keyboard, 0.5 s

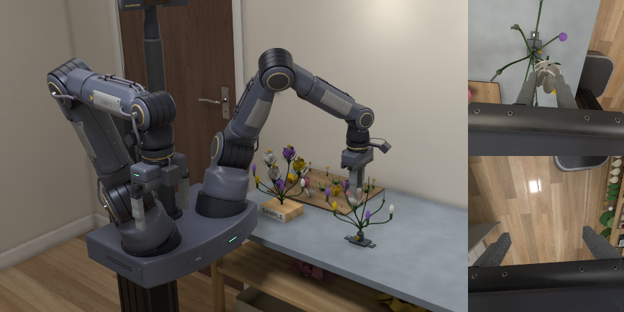R -171 558 1127, 0 100 0, 67 0 74, 110. L 341 764 1680, 0 100 0, -66 0 -75, 28. Base. Camera 973, -1 36 93, 100 4 0

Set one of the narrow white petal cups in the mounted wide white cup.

L> a1 f8 w1 x1
